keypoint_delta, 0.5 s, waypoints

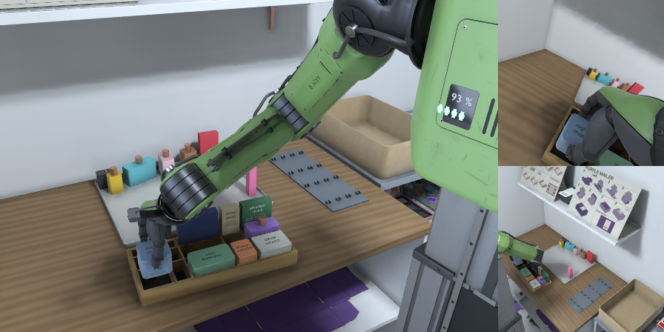R -173 557 682, -15 99 -1, -42 -5 90, 50, tips 17 12 124, 21 77 125, 4 77 125, -10 40 66. Base. Camera 662, 1 48 88, 100 -2 0

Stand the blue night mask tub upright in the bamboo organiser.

R501519499493499515505500488t500507500i500496499m500496499r500500500 B500500500
